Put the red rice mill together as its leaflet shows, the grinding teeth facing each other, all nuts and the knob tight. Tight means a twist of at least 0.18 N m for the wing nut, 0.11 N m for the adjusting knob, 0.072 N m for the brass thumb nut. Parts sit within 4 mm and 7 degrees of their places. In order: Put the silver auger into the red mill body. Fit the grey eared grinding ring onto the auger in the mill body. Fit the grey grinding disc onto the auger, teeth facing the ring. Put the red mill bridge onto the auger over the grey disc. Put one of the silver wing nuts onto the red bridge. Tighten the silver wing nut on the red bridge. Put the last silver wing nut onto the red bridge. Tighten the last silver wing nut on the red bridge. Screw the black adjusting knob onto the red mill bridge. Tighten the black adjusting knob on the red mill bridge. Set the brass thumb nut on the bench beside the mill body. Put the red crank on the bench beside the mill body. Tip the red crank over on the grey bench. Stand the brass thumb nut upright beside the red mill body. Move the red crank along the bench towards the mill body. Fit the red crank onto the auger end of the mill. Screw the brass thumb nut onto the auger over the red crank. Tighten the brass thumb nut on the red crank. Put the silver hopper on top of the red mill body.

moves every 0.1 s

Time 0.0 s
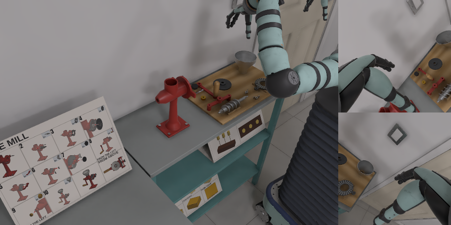C541 R650638565500600500450500586081t513490603i518589604m503590605e720590592 L561632515500600500550500413080t513510603i518411604m503411605e579631436

R502499500 L502498499
B500502501
B499509502
B498518503
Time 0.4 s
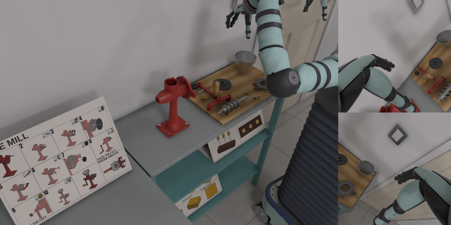C541 R649638565500600500449500586081t513490603i518589604m503590605e718590591 L561631514500600499550500413080t513510603i518411604m503411605e578631434

B498526505
B497534507
B496542509
R498498497 B495549510
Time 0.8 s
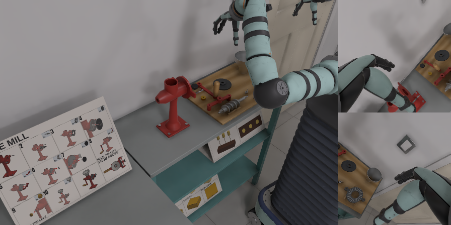C541 R633638553500600500447500585081t513490603i518589604m503590605e705590583 L546631500500600500552500415080t513510603i518411604m503411605e567631423

B495555512
B494559513
L500499499 B494563513
B494565513
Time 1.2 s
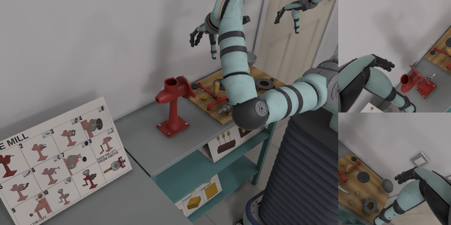C541 R612638537500600500444500583081t513490603i518589604m503590605e680589568 L527632481500600500555500417080t513510603i518411604m503411605e549631403

B493566514
B493566514
B494564513
B494561513
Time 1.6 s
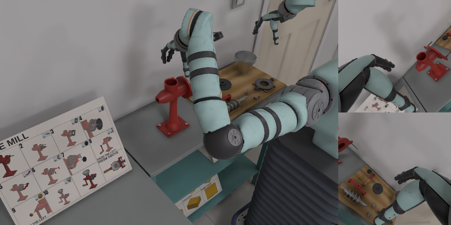C541 R584638513500600500441500580081t513490603i518589604m503590605e654589550 L501632453500600500559500419080t513510603i518411604m503411605e530631380

B494558512
B495553511
B496547510
R503499501 B496540508
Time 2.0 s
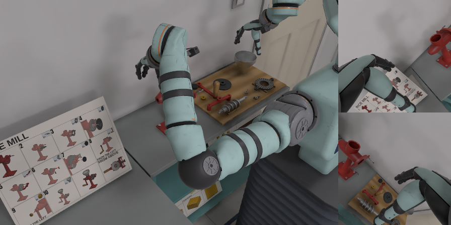C541 R565638496500600500438500578081t513490603i518589604m503590605e633590535 L484632433500600500562500421080t513510603i518411604m503411605e515631360

B497532507
B498524505
B499515503
B499506501
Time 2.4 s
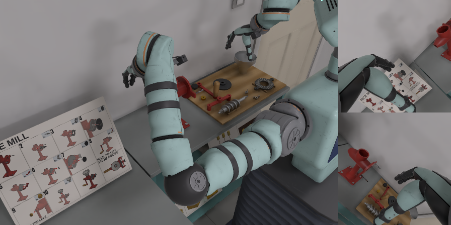C541 R558638489500600500437500578081t513490603i518589604m503590605e624590527 L478632425500600500563500422080t513510603i518411604m503411605e508631351

hold
hold
hold
hold
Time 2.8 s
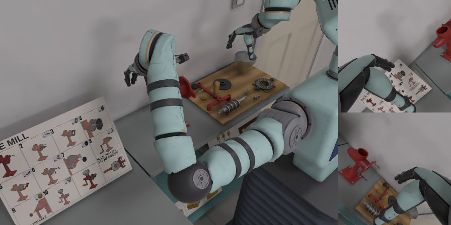C541 R559638489500600500437500578081t513490603i518589604m503590605e623590527 L479631426500600500563500422080t513510603i518411604m503411605e508631350

hold
hold
hold
hold
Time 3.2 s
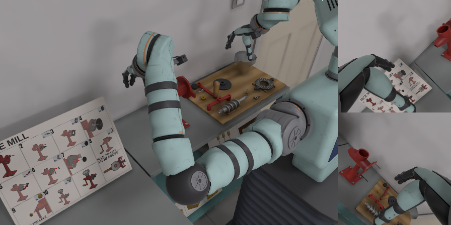C541 R558638489500600500437500578081t513490603i518589604m503590605e623589527 L478632425500600500563500422080t513510603i518411604m503411605e508631350

hold
hold
R501503500e498504500 L501503499e500504500
R500510500e497511502 L500510500e499511501
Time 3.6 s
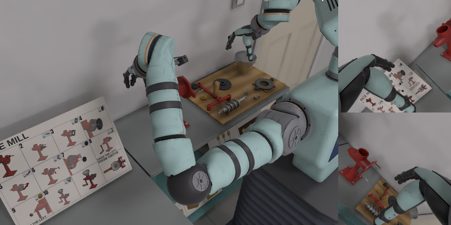C541 R558640489500600500437500578081t513490603i518589604m503590605e623590527 L478633425500600500563500422080t513510603i518411604m503411605e508632350

R500517500e495519504 L500517501e498519503
R501523501e494523505 L501522502499500500500e498524502
R501525502499500500500e494524505 L501525501e498527502
R502523501e494523504 L502523500e498527502
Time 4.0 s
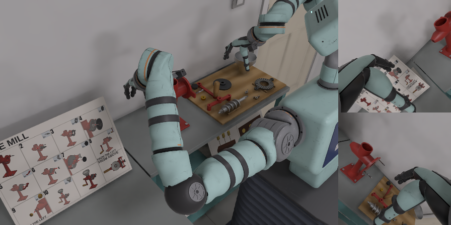C541 R557651490500600499437501578081t513490603i518589604m503590605e621600529 L478644426500600499563499422080t513510603i518411604m503411605e507642351

R502521499e493522504 L502520500e498526503
R502518499e493520503 L502517500e497523503
R502516499e494518503 L502516499e498521503
R502515499e494518503 L502515499e498520502
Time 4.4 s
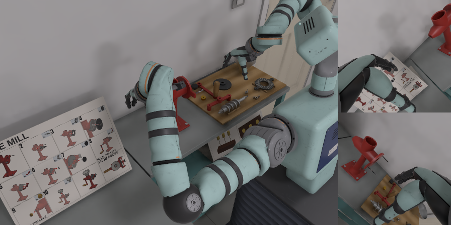C541 R557660490500600499437501578081t513490603i518589604m503590605e618609531 L478653426500600499563499422080t513510603i518411604m503411605e506653352

R502514500e494518503 L502514499e498519502
R502513500e495516502 L502513499e499518502
R502513499e495517502 L503511499e499518502
R502509500e495515502 L503506499501500500500e499514503
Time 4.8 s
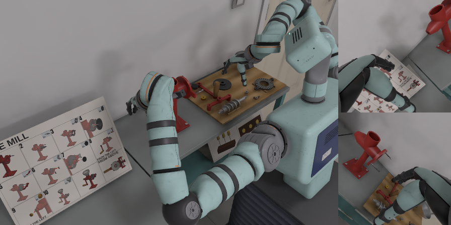C541 R558666489500600499437501577081t513490603i518589604m503590605e616616532 L478659426500600499563499422080t513510603i518411604m503411605e506661353

Re497509501 L502500499
L503497499
R502499499
hold
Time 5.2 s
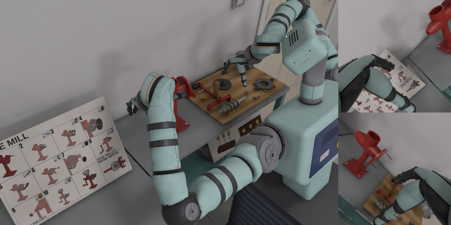C541 R558666489500600499437501577081t513490603i518589604m503590605e616618533 L479659425500600500563500422080t513510603i518411604m503411605e505663353

hold
R500499501498500495500t500504501i500496501m500496500 L501506500500503500500
R500498502496500491500t500510501i500490501m500490500 L501512500500507500500
R500498502494500488500t500511501i500488501m500488500 L501518499500510500500
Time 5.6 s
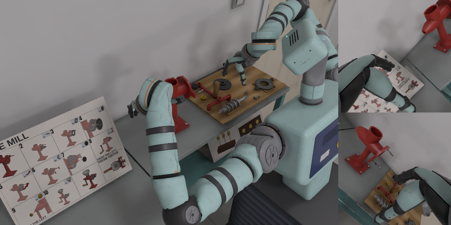C541 R558666490510599495437510577074t513496605i518582606m503584605e615618532 L478663425500600500557500418080t513510603i518411604m503411605e506665353

R500498503493500485500t500513500i500488500m500488500 L502522498500512500500
R500499504493499484500t500511500i500490500m500488500 L502523499500513500500
R500501505492499484500t500507500i500496500m500498500 L502523499500513500500
R500504506492500484500t500502500m500499500 L502523499500513500500
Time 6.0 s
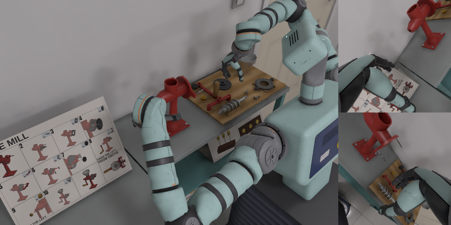C541 R558666491534593484442534574052t513507605i518572606m503573605e613619532 L479674425500600500540500408080t513510603i518411604m503411605e507675351

R501506507493500484500t500503500i500499500m500499500 L502523499500513500500
R501508508493499483500t500513499i500492499m500494499 L502523498500513500500
R501511509493499483500t500502500i500499500m500498500 L502522498500512500500
R502515511494499484500t500503500i500498500m500498500 L502523499500512500500
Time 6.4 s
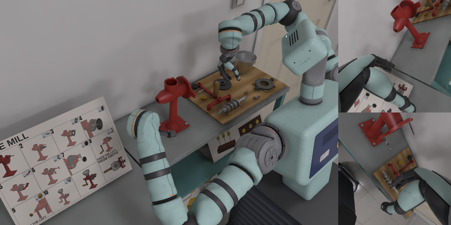C541 R558671495557578475454556569043t513514604i518568605m503570605e609621530 L479685424500600500521500402080t513510603i518411604m503411605e509684351

R503518513494499484500t500495500i500502500 L502523499500513500500
R503522516494498483500 L502522499500513500500
R504527519495497483500 L502522499500512500500
R505533523497496485500t500498500 L501517499500510500500
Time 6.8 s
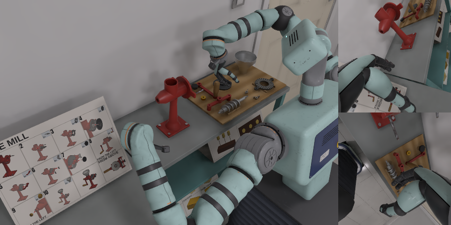C541 R560681503576559471468572562047t513510604i518569605m503570605e603627530 L479695424500600500502500400080t513510603i518411604m503411605e510692352

R506538527498495487500 L502511499500507500500
R507539529502494492500 L502505500
R509537529506493497500e497520510 L502500500
R509529524510492504500
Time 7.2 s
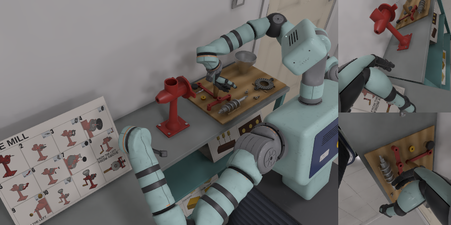C541 R563698516584551481470572562048t513509604i518569605m503570605e600635533 L479698424500600500498500400080t513510603i518411604m503411605e511694352

R507520518512493510500
R506513511513494513500
R505509507513495513500
R504507505512496513500
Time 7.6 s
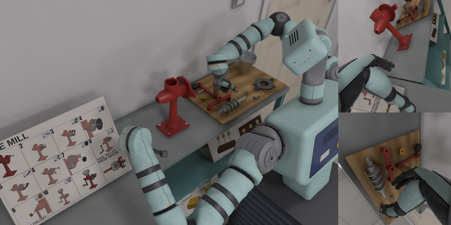C541 R564705521574568500453552571048t513509604i518569605m503570605e605636537 L479698424500600500498500400080t513510603i518411604m503411605e511694352

R504506504512497514500
R504505502512497514500
R504505501512498513500
R504506501512498513500e502502503
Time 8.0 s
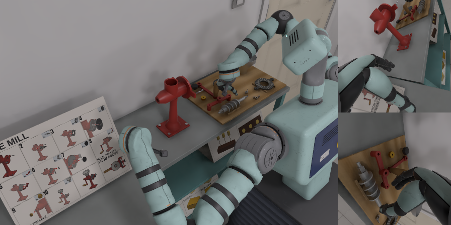C541 R565708523558580516442527577048t513509604i518569605m503570605e608635539 L479698424500600500498500400080t513510603i518411604m503411605e511694352

R504506500512498513500
R503507500512499514500
R503508500512500514500
R503508499512500513500
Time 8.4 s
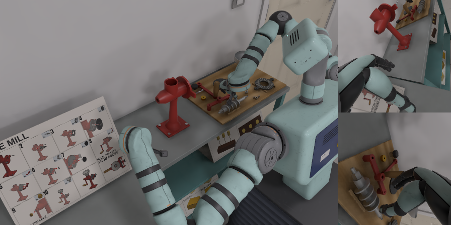C541 R565712523540586532438500578048t513509604i518569605m503570605e607635538 L479698424500600500498500400080t513510603i518411604m503411605e511694352

R503509498512500513500e485495485
R503507498509500511500e486494484
R502503499506500507500e490496488
R502501500503500504500
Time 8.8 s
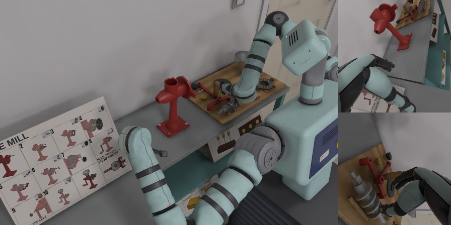C541 R565715523528586543439481577048t513509604i518569605m503570605e601633532 L479698424500600500498500400080t513510603i518411604m503411605e511694352

hold
hold
hold
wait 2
R502498500 L502498499
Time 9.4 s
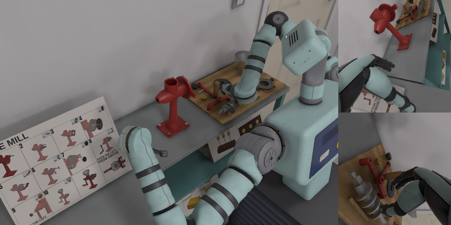C541 R565715523527586543439481577048t513509604i518569605m503570605e601633532 L479698424500600500498500400080t513510603i518411604m503411605e511694352

R503498500 L502497499
L502497499
hold
hold
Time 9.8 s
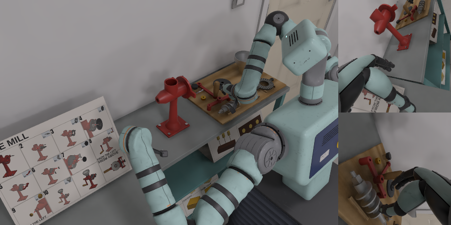C541 R566715523527586543439481577048t513509604i518569605m503570605e601633532 L479697424500600500498500400080t513510603i518411604m503411605e511694352

R500505500e494501494
R500511499e490502491
R500513499500500500500e489503490
R501514499e489506491
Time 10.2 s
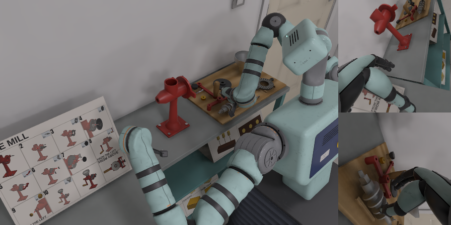C541 R565721523528586543439481577048t513509604i518569605m503570605e598633529 L479697424500600500498500400080t513510603i518411604m503411605e511694352

R501514499e490505492
R501513500e490503490
R501513500e491506493
R501512500e494511500
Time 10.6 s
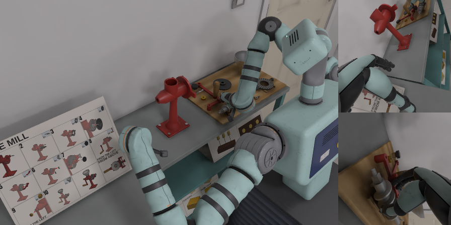C541 R565726523528586543439481577048t513509604i518569605m503570605e594635525 L479697424500600500498500400080t513510603i518411604m503411605e511694352

R502510500
R502506500
hold
R501500500
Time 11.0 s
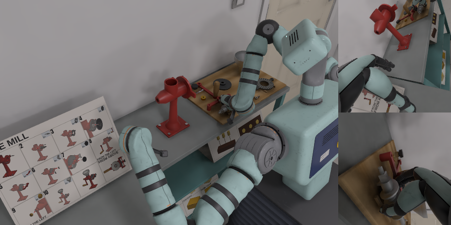C541 R565730523528586543439481577048t513509604i518569605m503569605e593638526 L479697424500600500498500400080t513510603i518411604m503411605e511694352

hold
hold
Rt500503500i500497500m500497500
Rt500505500i500495500m500495500
Ri500495500m500495500
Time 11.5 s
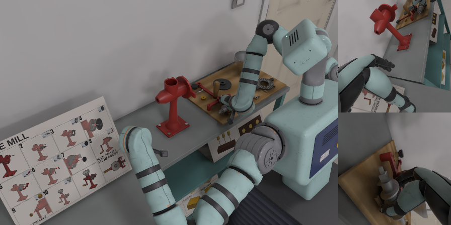C541 R565730523528586543439481577044t512510604i518567605m503567605e592639526 L479697424500600500498500400080t513510603i518411604m503411605e511694352

Rt500505500i500495500m500495500
Rt500504500i500495500m500495500
Rt501504500i500495500m500495500
Rt501504500i500498500m500495500
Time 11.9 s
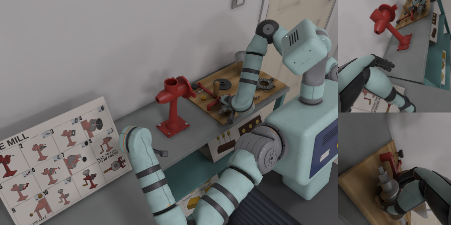C541 R565730523528586543439481577034t512514604i518562605m503561605e593638526 L479697424500600500498500400080t513510603i518411604m503411605e511694352

Rt501500500i500501500m500495500
Rm500495500
Rm500495500
Rm500495500
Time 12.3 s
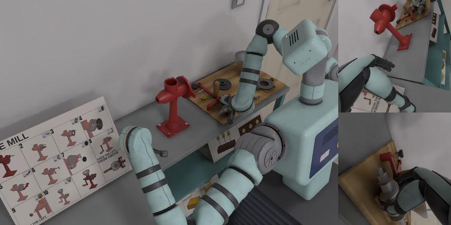C541 R565730523528586543439481577032t512515604i518562605m503556605e593638526 L479697424500600500498500400080t513510603i518411604m503411605e511694352

Rm500495500
Rm500495500
Rm500495500
Rm500497500
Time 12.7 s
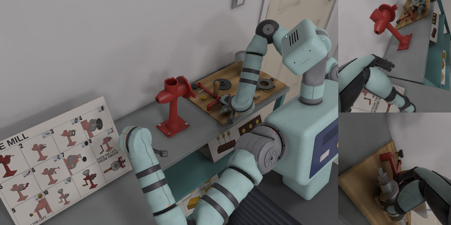C541 R565730523528586543439481577030t512514604i518563605m503550606e593638526 L479697424500600500498500400080t513510603i518411604m503411605e511694352

Rt501509499i500495500m500498499
Rt502518496i500489498m500495497
Rt502522495i500487497m500494496
Rt502519496i500492498m500494497
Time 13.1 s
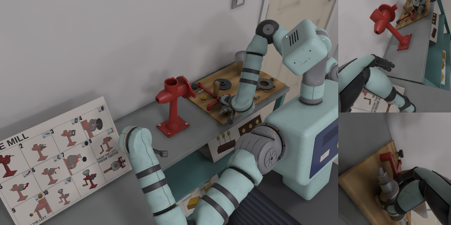C541 R565730523528586543439481577026t512515604i518558605m503550605e593638526 L479697424500600500498500400080t513510603i518411604m503411605e511694352

Rt502521495i499492498
Rt502517496i499494498m501495498
Rt502520495i499493498
Rt502522495i500491498m501494498
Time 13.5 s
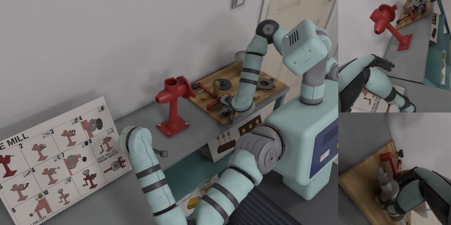C541 R565730523528586543439482577025t512516604i517557604m504549605e593638526 L479697424500600500498500400080t513510603i518411604m503411605e511694352

R501498500t502524493i500490497m500493497
R500492501
R500486501
R501480500501501500500t501522493i500489497m500492497
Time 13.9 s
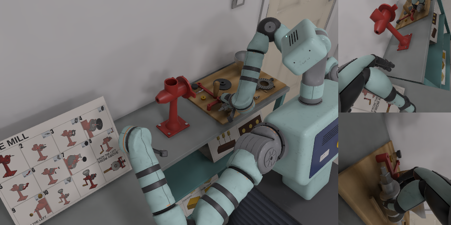C541 R565727523528586543439481577019t515521604i518557604m504548604e594636526 L479697424500600500498500400080t513510603i518411604m503411605e511694352

R502476499500503500500t499520494i500487497m500491497
R502476499500508501500
R502482500500513502500i499487496
R502489501499516502500
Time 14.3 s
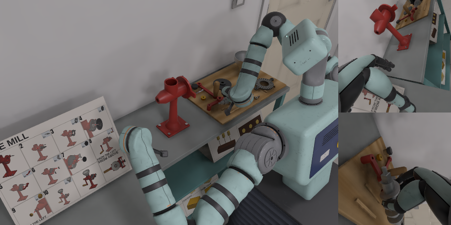C541 R565719523531587539449480584019t515520604i518556605m503547605e596631525 L479697424500600500498500400080t513510603i518411604m503411605e511694352

R503493502498518502500
R504494503499518502500
R505495503499518502500t497521494
R505495503499518502500e501508507
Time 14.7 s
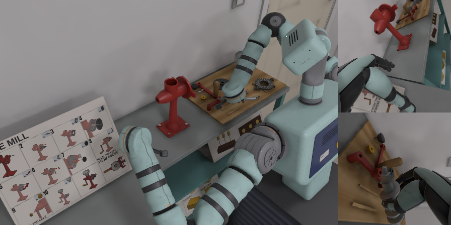C541 R567717524537589526478482596018t515520604i517556605m503547605e597632527 L479697424500600500498500400080t513510603i518411604m503411605e511694352

R504494504499517502500e502507507
R504494505499518502500e502504505
R504494505499518503500e503504506
R504493505498517503500e503503505
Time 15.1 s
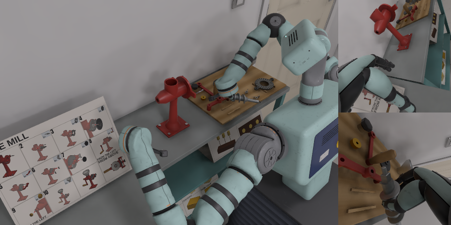C541 R568716526539591513505483598018t515520604i517556605m503547605e598634530 L479697424500600500498500400080t513510603i518411604m503411605e511694352

R503494505498517502500t496521494
R503493506498518502500
R502492506498518502500m501491495
R501491506499518503500
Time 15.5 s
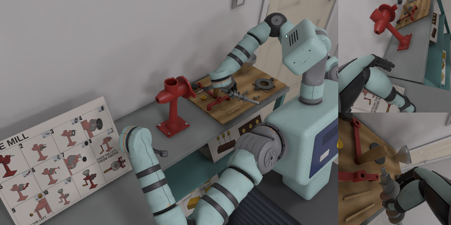C541 R569713528538593500533487594019t514520604i517556605m503547605e600635533 L479697424500600500498500400080t513510603i518411604m503411605e511694352

R501491506499517503500
R500491507498517502500
R499491506498518502500
R499490506498518503500
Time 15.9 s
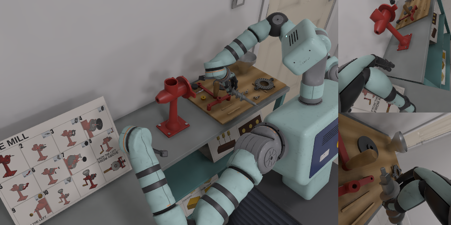C541 R568711530532594488557491581019t513520604i517556605m503547605e602635535 L479697424500600500498500400080t513510603i518411604m503411605e511694352

R499490506498518503500t496520494
R498490506498517502500
R497489505498517502500
R496489505498518503500
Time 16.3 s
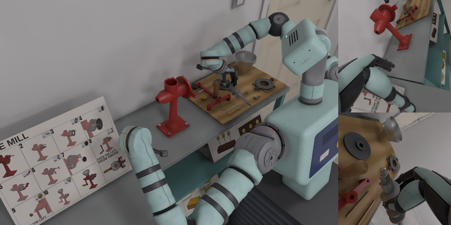C541 R566707533524595477578496563019t513520604i517556605m503548605e604636537 L479697424500600500498500400080t513510603i518411604m503411605e511694352

R496489505498518503500
R496488505498517503500e502505505
R495488504498517503500
R495489504498518502500
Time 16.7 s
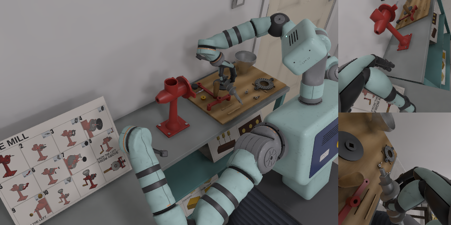C541 R563703535512595470592501540019t512520604i517556605m503548605e606638539 L479697424500600500498500400080t513510603i518411604m503411605e511694352

R494489503498518502500
R494489502498518503500
R494489502498517503500
R493488502498517503500
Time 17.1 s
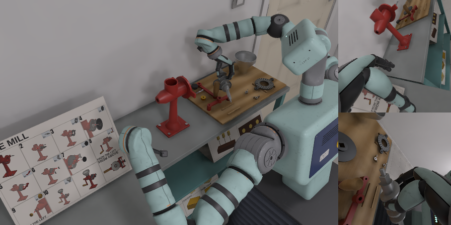C541 R559699536500594466599505513019t512521604i517556605m503548605e606640540 L479697424500600500498500400080t513510603i518411604m503411605e511694352

R493489501498518503500
R493490500498518503500
R492490499497518503500t496520494m501489495
R492490499497518503500
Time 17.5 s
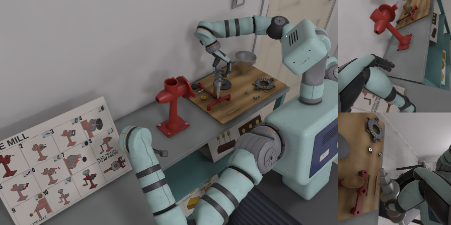C541 R554695536486593465598509485019t512521604i517556605m503548605e607642542 L479697424500600500498500400080t513510603i518411604m503411605e511694352

R492491498498518503500
R492491497498517503500
R492491497497517503500
R492492496497518503500
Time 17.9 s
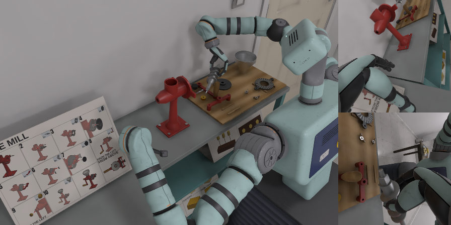C541 R549692535473591468590512459019t511521604i517556605m504548606e609646545 L479697424500600500498500400080t513510603i518411604m503411605e511694352

R491493494498518503500e504516507
R491494493498517503500
R492495493497518503500t499519495m500489494
R492495492497518503500
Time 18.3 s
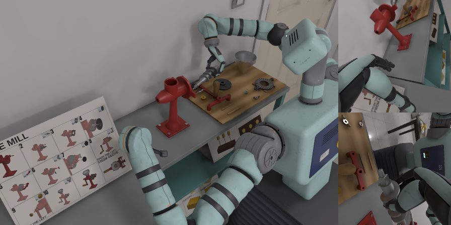C541 R543691532462589474575513436019t511520604i517556605m503548605e612653548 L479697424500600500498500400080t513510603i518411604m503411605e511694352

R492495492498517504500
R493496493498513503500
R496497495498509502500
R499497497499505502500t499520494m502489494
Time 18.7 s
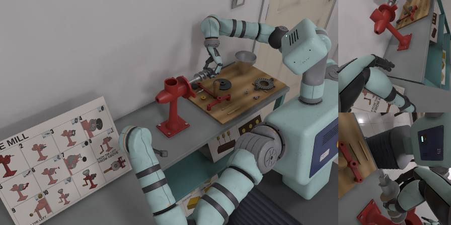C541 R540690530455587480562514423019t511520604i517556605m502548605e614657550 L479697424500600500498500400080t513510603i518411604m503411605e511694352

hold
hold
hold
hold
R499499494
